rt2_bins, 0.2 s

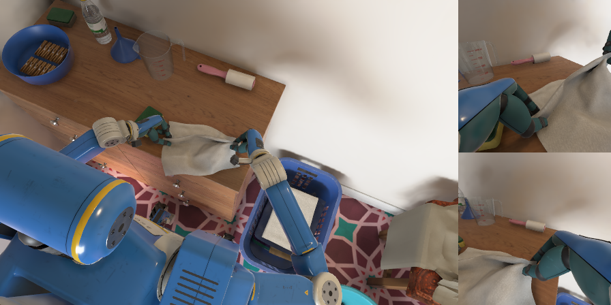R 475 -127 880, -2 59 -81, 100 7 2, 0, tips 19 34 126, 17 49 125, 6 45 62. L 429 96 812, 3 -59 -81, -100 -4 -1, 0, tips 18 -27 123, 19 -40 121, 6 -43 69. Base. Camera 104 -253 1791, 34 14 -93, 41 -91 2

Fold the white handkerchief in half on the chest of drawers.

0 128 128 128 128 128 128 255 128 128 128 128 128 128 128 128 128 128 128 128 128 128 128 255 128 127 128 128 128 128 128 128 126 128 128 128
